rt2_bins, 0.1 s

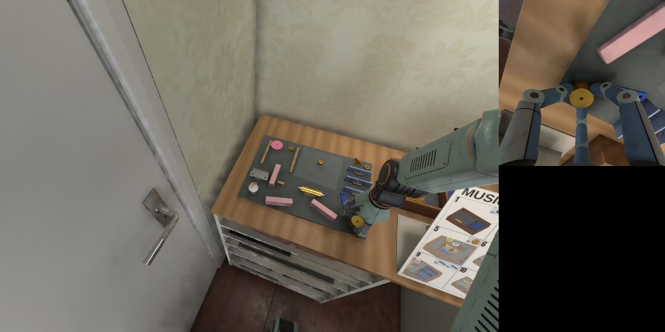R 405 20 26, 1 1 -100, 100 7 1, 31, tips 0 -23 146, 20 12 146, -22 12 146. Base. Camera 40 236 699, 54 20 -82, 36 -93 0

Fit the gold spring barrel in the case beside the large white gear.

0 130 128 134 128 128 130 225 128 128 128 128 128 128 128 128 128 128 128 128
